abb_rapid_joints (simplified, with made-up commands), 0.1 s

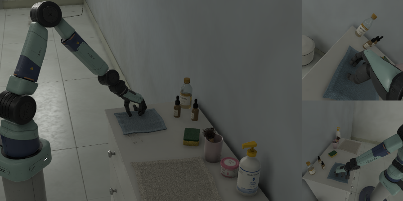R joints -88 33 -27 113 -6 0 29, 268 474 798, 2 2 -100, 70 71 3, 30, tips 15 24 125, 24 69 126, 6 69 125, -10 40 66, -21 39 59. Camera 1217 -1029 1788, -44 77 -46, 86 50 1
MoveAbsJ [-87.7,33.3,-27.2,113.5,-5.5,-0.2,29.1], v10, fine, tool0;
g_MoveTo 29.8;
Set_thumb [14.8,24.2,124.6];
Set_index [23.6,69.1,125.6];
Set_middle [6.4,69.0,125.4];
Set_ring [-10.1,40.3,66.3];
Set_little [-20.8,38.9,59.5];

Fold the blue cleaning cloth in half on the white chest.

MoveAbsJ [-91.8,35.5,-31.0,111.8,-3.0,1.7,31.6], v200, fine, tool0;
g_MoveTo 29.3;
Set_thumb [15.7,25.0,125.0];
Set_index [23.7,69.2,125.6];
Set_middle [6.5,70.1,124.8];
Set_ring [-10.2,40.4,66.7];
Set_little [-21.2,39.4,59.3];
